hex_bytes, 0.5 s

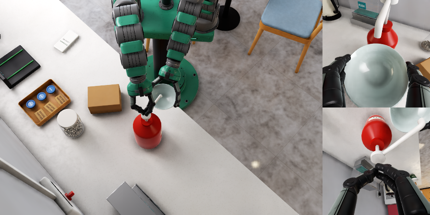R -69 1194 545, 12 88 -46, 97 0 25, 0, tips 0 -3 145, 12 6 146, -12 6 146. L 3 1314 661, -28 64 -71, -93 0 36, 124, tips 0 74 146, 12 -64 148, -12 -71 148. Camera 2393, 0 91 43, 100 0 0

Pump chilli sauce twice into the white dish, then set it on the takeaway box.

8B97F8985800800800FFF80080080080080080080080080082E802840800800800228800800800800800800800800800
